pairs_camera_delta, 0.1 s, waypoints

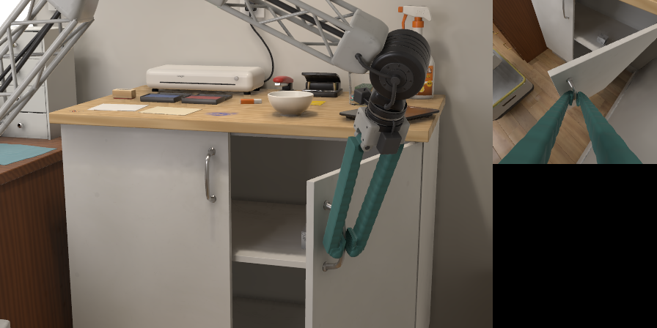R 191 153 1530, -14 77 63, 96 -5 29, 10. Camera 717, -1 -97 -22

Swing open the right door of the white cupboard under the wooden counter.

position x=+29 y=+5 z=-16 rotation rx=-0.2 ry=+2.5 rz=-0.6 grip=-10
